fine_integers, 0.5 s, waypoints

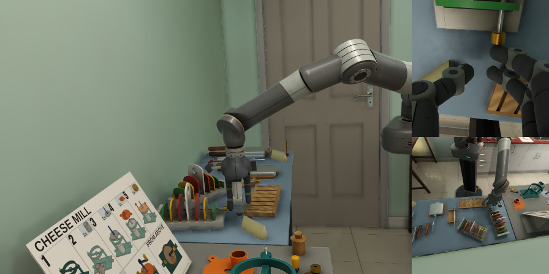R 547 432 895, 0 -1 -100, 47 -88 1, 16, tips 0 -21 176, 30 21 178, 0 19 178, -30 72 178. Base. Camera -89 1503 1395, 56 -80 -20, -83 -56 -8
54699,43200,89545,30417,7604,-55,1630,0,-2086,17556,3034,2058,17843,0,1875,17790,-3034,7248,17821,0,0,0

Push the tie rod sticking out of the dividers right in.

57142,44541,89489,30457,7615,19,1664,0,-2075,17563,3034,2058,17744,0,1892,17764,-3034,7286,17815,-13,1,3
